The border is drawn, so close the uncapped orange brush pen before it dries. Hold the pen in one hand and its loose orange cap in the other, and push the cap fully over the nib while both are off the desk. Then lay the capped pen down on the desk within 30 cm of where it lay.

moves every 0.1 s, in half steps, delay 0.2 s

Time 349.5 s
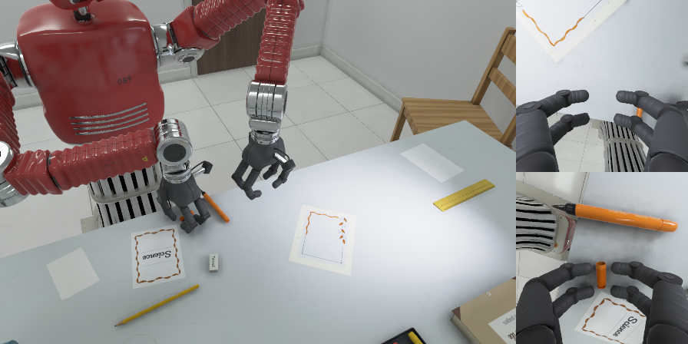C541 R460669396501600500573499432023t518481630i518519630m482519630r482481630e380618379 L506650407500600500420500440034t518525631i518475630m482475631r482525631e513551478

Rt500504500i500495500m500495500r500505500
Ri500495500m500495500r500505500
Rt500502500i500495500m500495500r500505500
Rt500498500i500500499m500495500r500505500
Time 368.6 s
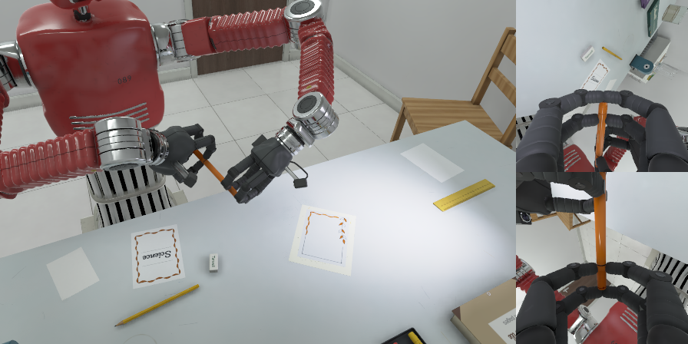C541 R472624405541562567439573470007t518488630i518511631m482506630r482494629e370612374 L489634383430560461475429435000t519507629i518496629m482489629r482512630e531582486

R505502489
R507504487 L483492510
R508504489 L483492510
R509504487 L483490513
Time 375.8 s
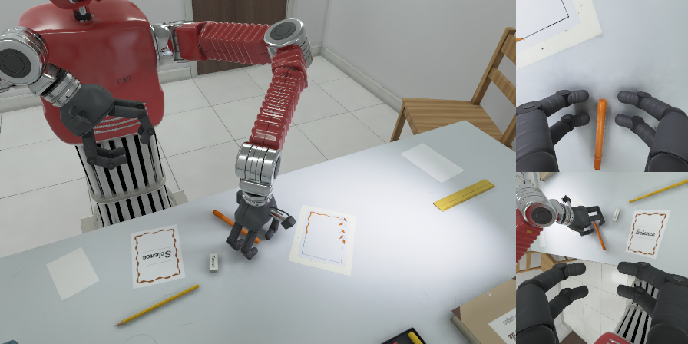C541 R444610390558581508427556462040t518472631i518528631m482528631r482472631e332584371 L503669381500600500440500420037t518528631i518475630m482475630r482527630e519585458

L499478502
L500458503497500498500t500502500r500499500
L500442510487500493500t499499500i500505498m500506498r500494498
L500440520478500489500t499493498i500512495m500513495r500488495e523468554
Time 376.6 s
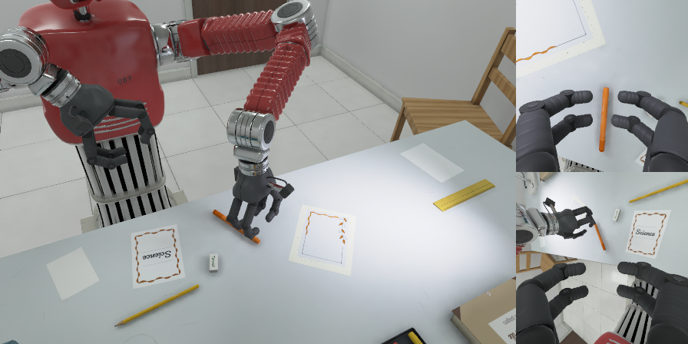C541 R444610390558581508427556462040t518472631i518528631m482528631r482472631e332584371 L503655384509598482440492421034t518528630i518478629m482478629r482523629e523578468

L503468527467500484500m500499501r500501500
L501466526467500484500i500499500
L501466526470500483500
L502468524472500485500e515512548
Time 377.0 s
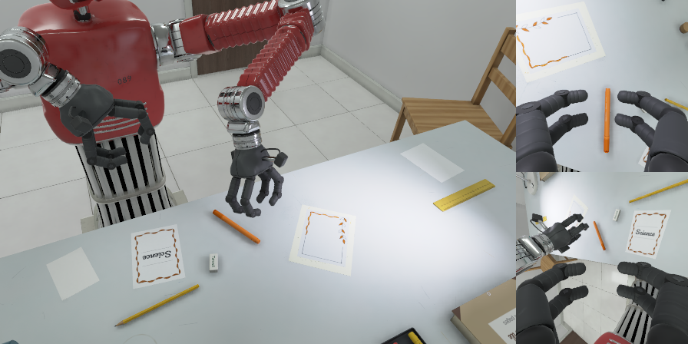C541 R444610390558581508427556462040t518472631i518528631m482528631r482472631e332584371 L504648389520589459438479424038t518527631i518474631m482473630r482527631e528574482

L502476521475500487500
L501480516481500492500
L501488508491500496500
L500494503497500498500
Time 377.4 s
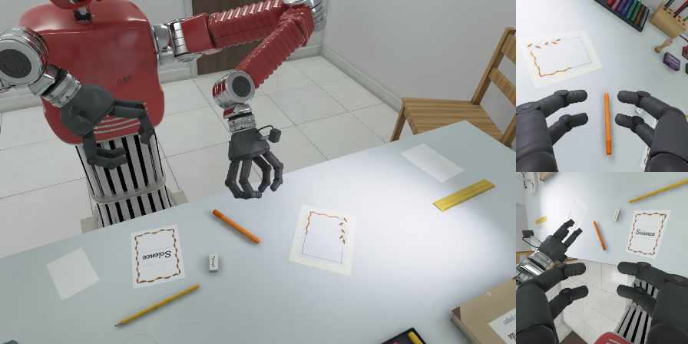C541 R444610390558581508427556462040t518472631i518528631m482528631r482472631e332584371 L505642393528577443435471429038t518527631i518473631m482473630r482527631e531575493

hold
hold
hold
hold
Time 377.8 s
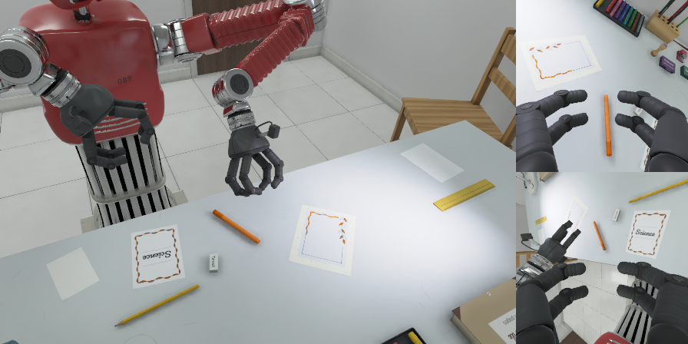C541 R444610390558581508427556462040t518472631i518528631m482528631r482472631e332584371 L505642394529575441435470430038t518527631i518473631m482473630r482527631e532576495

hold
hold
hold
hold
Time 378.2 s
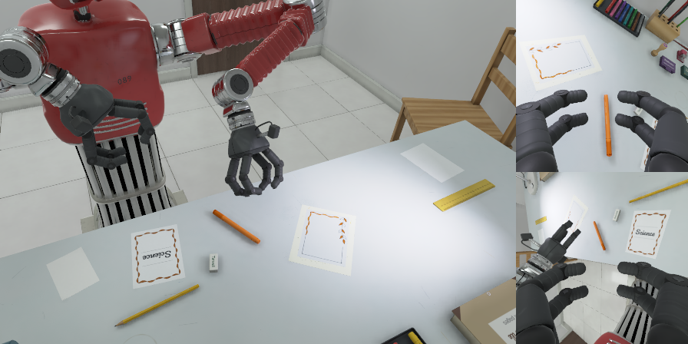C541 R444610390558581508427556462040t518472631i518528631m482528631r482472631e332584371 L505642394529575441435470430038t518527631i518473631m482473630r482527631e532576495

hold
hold
hold
hold
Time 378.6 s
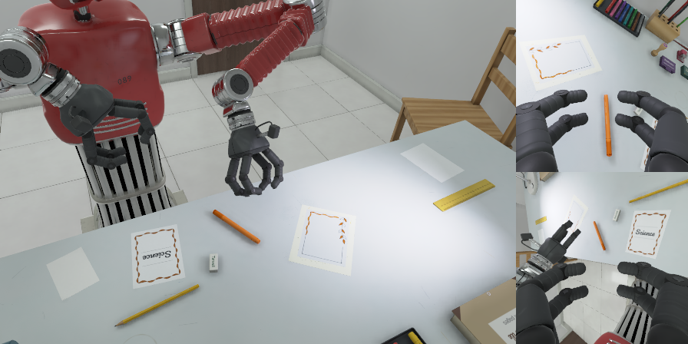C541 R444609390558581508427556462040t518472631i518528631m482528631r482472631e332584371 L505642394529575441435470430038t518527631i518473631m482473630r482527631e532576495

done
